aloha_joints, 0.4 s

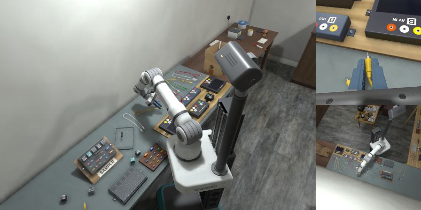R joints 70 66 75 -31 79 -22, 135 -532 77, -65 33 -68, 49 87 -5, 9. Torso joints 599. Base. Camera 314 731 1279, -9 -73 -68, -99 16 -4
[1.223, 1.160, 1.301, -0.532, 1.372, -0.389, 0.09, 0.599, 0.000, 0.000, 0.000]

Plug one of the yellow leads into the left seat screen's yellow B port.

[1.196, 0.876, 1.648, -0.672, 1.093, -0.324, 0.00, 0.599, 0.000, 0.000, 0.000]
